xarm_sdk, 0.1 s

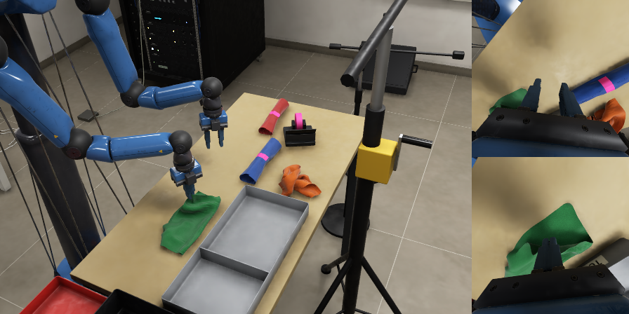R 490 46 69, 1 3 -100, 54 84 3, 2. L 466 266 130, 0 -8 -100, 74 67 -6, 38. Base. Camera 1269 -955 1165, -40 69 -60, 88 47 -6
right.set_servo_cartesian([490.4, 45.6, 69.0, 178.3, -0.6, 147.3])
right.set_gripper_position(17)
left.set_servo_cartesian([466.0, 266.4, 129.9, -176.7, 3.4, 132.2])
left.set_gripper_position(342)
base.move(0.0, 0.0, 0.0)

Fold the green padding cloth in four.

right.set_servo_cartesian([490.9, 38.4, 72.7, 177.2, -0.7, 154.8])
right.set_gripper_position(0)
left.set_servo_cartesian([465.4, 263.5, 127.5, -176.0, 3.5, 135.2])
base.move(0.1, 0.0, 0.0)
